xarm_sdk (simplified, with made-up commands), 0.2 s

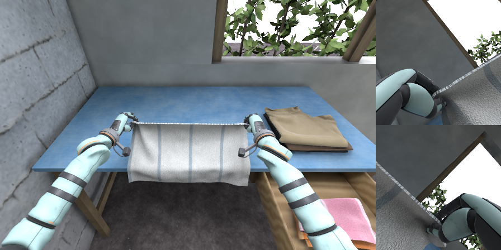R 691 -224 948, 75 4 -66, 66 -1 75, 0, tips 16 33 104, 17 44 105, 3 38 105. L 696 204 947, 70 -35 -62, -66 1 -75, 0, tips 13 -38 102, 18 -43 104, 7 -46 104. Base. Head 0 31. Camera 152 1 1378, 78 0 -63, 0 -100 0
right.set_servo_cartesian([691.4, -224.0, 947.7, 131.0, -1.9, 91.5])
right.set_gripper_position(0)
right.move_thumb(16.5, 33.1, 104.1)
right.move_index(17.5, 44.5, 104.8)
right.move_middle(3.5, 37.8, 104.8)
left.set_servo_cartesian([696.5, 203.8, 947.5, -129.4, -12.9, -106.1])
left.set_gripper_position(0)
left.move_thumb(13.0, -38.3, 101.6)
left.move_index(18.1, -43.4, 104.4)
left.move_middle(7.3, -46.4, 104.3)
base.move(0.0, 0.0, 0.0)
head.move(0.1, 31.5)

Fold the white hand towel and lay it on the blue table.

right.set_servo_cartesian([713.0, -224.3, 939.3, 132.1, -2.0, 91.5])
right.move_thumb(19.8, 71.9, 78.0)
right.move_index(15.5, 19.3, 89.2)
right.move_middle(4.8, 24.7, 95.8)
left.set_servo_cartesian([717.6, 203.5, 938.8, -130.7, -13.3, -105.8])
left.move_thumb(19.1, -69.7, 79.9)
left.move_index(15.5, -19.1, 89.5)
left.move_middle(4.5, -34.0, 97.7)
base.move(-0.1, 0.0, 0.0)
